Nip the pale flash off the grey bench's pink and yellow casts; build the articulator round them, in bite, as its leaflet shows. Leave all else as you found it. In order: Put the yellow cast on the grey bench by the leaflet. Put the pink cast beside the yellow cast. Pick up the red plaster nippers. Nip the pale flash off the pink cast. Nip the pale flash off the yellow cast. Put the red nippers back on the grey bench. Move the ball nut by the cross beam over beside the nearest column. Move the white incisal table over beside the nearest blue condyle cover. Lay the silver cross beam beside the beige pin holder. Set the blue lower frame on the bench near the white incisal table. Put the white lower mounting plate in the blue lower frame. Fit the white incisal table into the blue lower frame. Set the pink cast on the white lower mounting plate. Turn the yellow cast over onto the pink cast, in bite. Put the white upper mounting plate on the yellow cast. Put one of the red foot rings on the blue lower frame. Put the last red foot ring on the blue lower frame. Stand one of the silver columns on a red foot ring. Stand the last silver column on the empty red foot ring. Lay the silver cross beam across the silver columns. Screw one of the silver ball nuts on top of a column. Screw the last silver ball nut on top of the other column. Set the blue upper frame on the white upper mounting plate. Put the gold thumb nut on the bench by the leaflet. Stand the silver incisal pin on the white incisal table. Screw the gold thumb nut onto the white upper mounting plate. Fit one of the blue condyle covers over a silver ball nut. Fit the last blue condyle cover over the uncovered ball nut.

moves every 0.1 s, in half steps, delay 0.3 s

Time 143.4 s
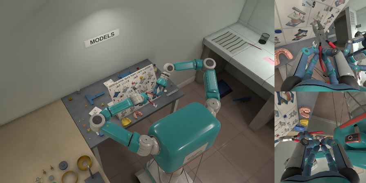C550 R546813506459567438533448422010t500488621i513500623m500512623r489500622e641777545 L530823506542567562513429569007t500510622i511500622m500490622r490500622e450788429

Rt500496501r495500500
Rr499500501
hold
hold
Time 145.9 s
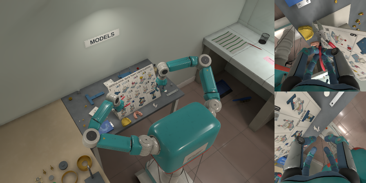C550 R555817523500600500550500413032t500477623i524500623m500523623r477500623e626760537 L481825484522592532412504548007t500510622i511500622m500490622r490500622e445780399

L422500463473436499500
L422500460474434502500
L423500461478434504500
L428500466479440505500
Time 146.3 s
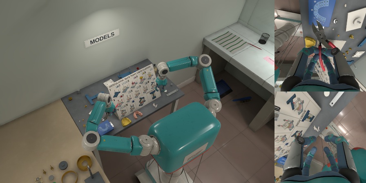C550 R555817523500600500550500413032t500477623i524500623m500523623r477500623e626760537 L464826475513597519401514500007t500510622i511500622m500490622r490500622e445778394

L436500470483448507500
L452498476487458507500
L465498481490468506500
L475498487494478503500
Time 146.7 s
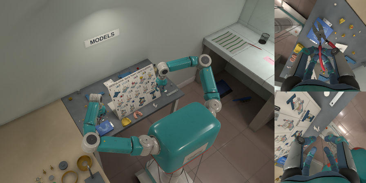C550 R555817523500600500550500413032t500477623i524500623m500523623r477500623e626760537 L447827467505600506412507453007t500510622i511500622m500490622r490500622e446778391

L486498492496488503500
L494496494499494502500i474501481m500528479r528501478
Li474501481r528501478
Li474501481r528501478
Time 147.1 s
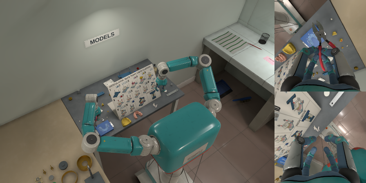C550 R555817523500600500550500413032t500477623i524500623m500523623r477500623e626760537 L439827464501600500424501435007t500510622i511500622m500490622r490500622e446778391

Li474501481r527501479
Li474501481r527501479
Li474501481r528501478 B504500495
Li474501481r528501478 B516500482
L500498504i474501481r528501478 B530499462
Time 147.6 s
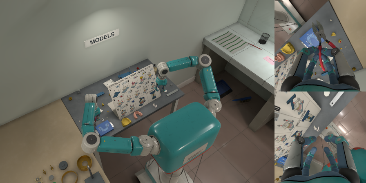C550 R555817523500600500550500413032t500477623i524500623m500523623r477500623e626760537 L439827464501600500425501433007t500510622i511500622m500490622r490500622e446778391

R500502509 Li474501481r528501478 B541498448
R502500505 L501500507i474501481r528501478 B545498441
Li474501481r528501478 B543496448
Li474501481r528501478 B533495468
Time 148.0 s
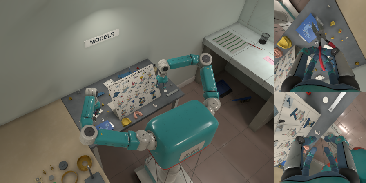C550 R557817533500600500544500410032t500477623i524500623m500523623r477500623e628760541 L438827481501600500421501439007t500510622i511500622m500490622r490500622e441778404

Li474501481r528501478 B518493495
R500496491 L498494487i474502481r528501478
Li474502481r528501478
Li474502481r528502478
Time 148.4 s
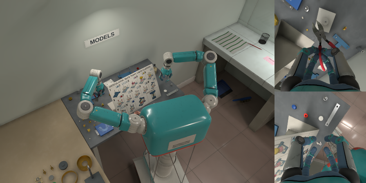C550 R566817551500600500528500404032t500477623i524500623m500523623r477500623e639760546 L440828520501600499412500453007t500510622i511500622m500490622r490500622e430778446

Li474502481r528502478
L501498503t500480486i474502481r528502478
Li474502481r528502478
L502494496i474502481r528502478
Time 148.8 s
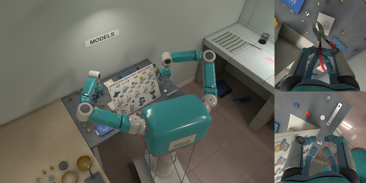C550 R564817550500600500531500405032t500477623i524500623m500523623r477500623e637760549 L438827516501600500413501450007t500510622i511500622m500490622r490500622e430778443

Li474502481r528502478
Li474502481r528502478
Li474502481r528502478 B500500500
L495498497500496500500i474502481r528502478
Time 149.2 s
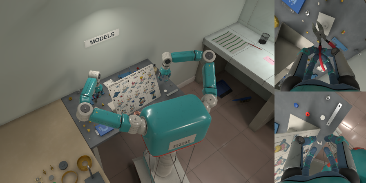C550 R564817550500600500531500405032t500477623i524500623m500523623r477500623e637761549 L438827515501600500413501450007t500510622i511500622m500490622r490500622e430778443

L483502493500490500500i474502481r528502478
L469510495499482502500i474502481r528502478
L457514495499474502500i474502481r528502478
L448514490499468502500i474502481r528502478
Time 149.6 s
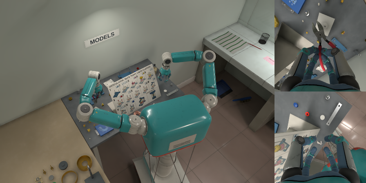C550 R564817549500600500531500405032t500477623i524500623m500523623r477500623e637761549 L437827515501600500414501448007t500510622i511500622m500490622r490500622e430778443

L442516489499466502500i474502481r528502478
L439520490499466502500i474502481r528502478
L439522490497464501500i474502481r528502478
L439520490499464502500i474502481r528502478
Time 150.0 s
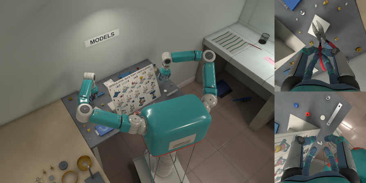C550 R564817550500600500531500405032t500477623i524500623m500523623r477500623e637761549 L427831514500600499427499432007t500510622i511500622m500490622r490500622e429779442

L441522491498464504500i474502481r528502478
L441522491498464504500i474502481r528502478
L441524491499464502500i474502481r528502478
L442526489499464502500i474502481r528502478
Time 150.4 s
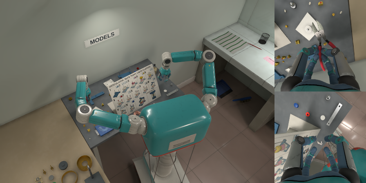C550 R564817550500600500531500405032t500477623i524500623m500523623r477500623e637761549 L413836512500600498447498415007t500510622i511500622m500490622r490500622e429782442

L444526490498464504500i474502481r528502478
L446536491498470504500i474502481r528502478
L447550492501478503500i474502481r528502478
L462560495501488503500i474502481r528502478
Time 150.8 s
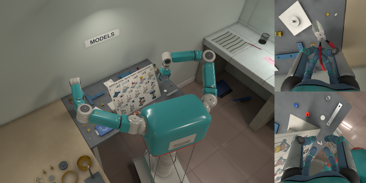C550 R564817550500600500531500405032t500477623i524500623m500523623r477500623e637761549 L400843510499600496473496404007t500510622i511500622m500490622r490500622e428785444

L484564496i474502481r528502478
L498556499i474502481r528502478
L501542498500500500500i474502481r528502478
L501526498i474502481r528502478
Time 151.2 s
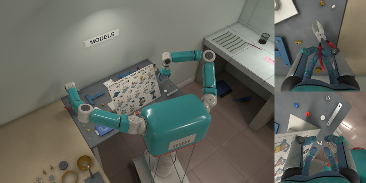C550 R564817550500600500531500405032t500477623i524500623m500523623r477500623e637761549 L391857509498600496487495401007t500510622i511500622m500490622r490500622e428792449

L501512498i474502481r528502478
L501502498i474502481r528502478
Li474502481r528502478
L501498498i474502481r528502478
